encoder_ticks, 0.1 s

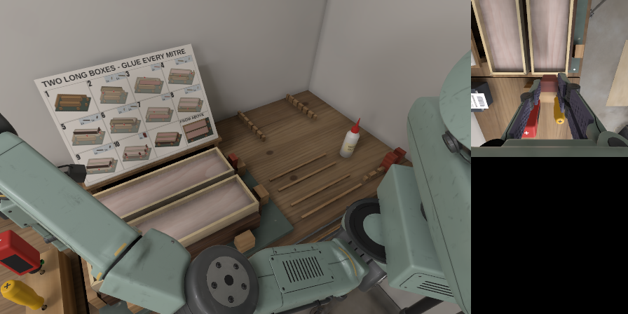R joints -45 117 78 53 73 115 120, 794 145 239, -1 -1 -100, -71 71 0, 29. Torso joints 598. Base. Camera 414 300 693, 19 -67 -71, -96 -27 -1
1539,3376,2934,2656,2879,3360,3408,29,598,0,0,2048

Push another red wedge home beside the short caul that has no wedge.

1530,3335,2955,2673,2909,3313,3424,15,598,0,0,2048
